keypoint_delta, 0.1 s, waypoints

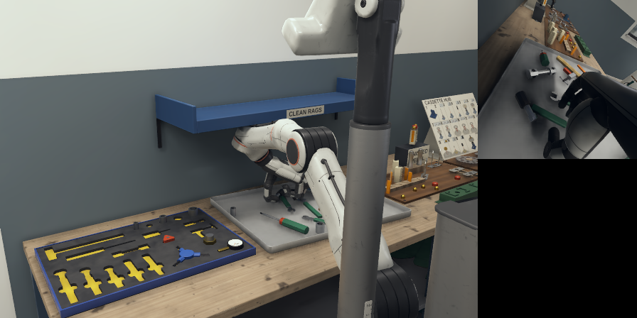R 160 598 1456, 3 99 13, 99 -5 16, 29, tips 23 31 156, 23 101 157, 9 62 105, -14 57 94, -30 56 84. Base. Camera 1436, 0 29 96, 100 1 0

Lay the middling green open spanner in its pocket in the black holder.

R506502506494499500494501501t501499500i500499500m500500498r500501499l500500499 B500500500
